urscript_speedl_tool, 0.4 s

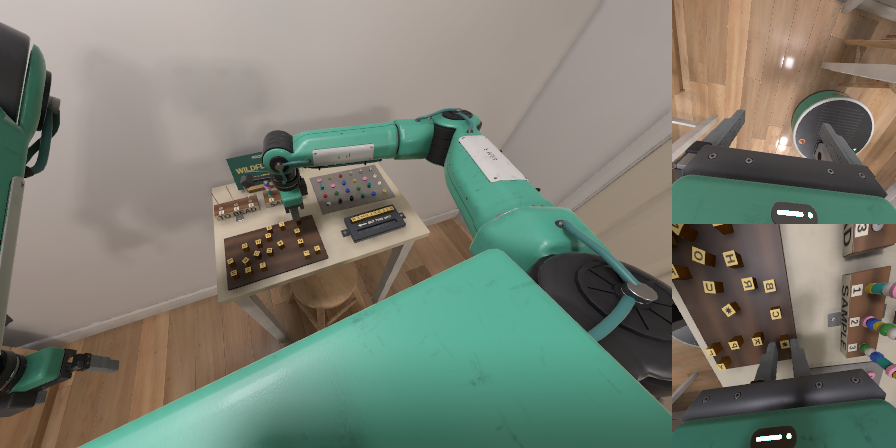R -119 504 413, 1 100 1, -34 0 94, 20. L -502 529 15, 0 100 0, 91 0 41, 110. Base. Head -24 53. Camera 562, 0 80 60, 100 0 0

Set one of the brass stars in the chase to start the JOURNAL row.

speedl(in_tool([-0.001, 0.003, 0.012, 0.00, 0.00, 0.00]), a=5) # right
rq_move(209) # right
speedl(in_tool([0.000, 0.000, 0.000, 0.00, 0.00, 0.00]), a=5) # left
rq_move(0) # left
set_base([0.000, 0.000, 0.000])
set_head([0.00, 0.00])
